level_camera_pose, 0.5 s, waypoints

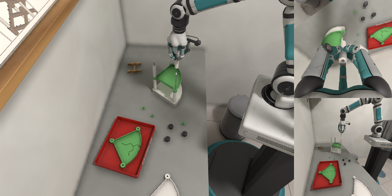R 116 719 868, 0 100 0, -100 0 -2, 14, tips 0 -15 146, 14 -5 146, 9 12 145, -9 12 146, -14 -5 146. Base. Camera 1110, -4 77 64, 100 5 0
R529680467500600500400500498014t500500500i500500500m500500500r500500500l500500500 B500500500

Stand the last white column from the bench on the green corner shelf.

R529708467500600500400500499000t500510495i488505493m495488494r506487492l514505491
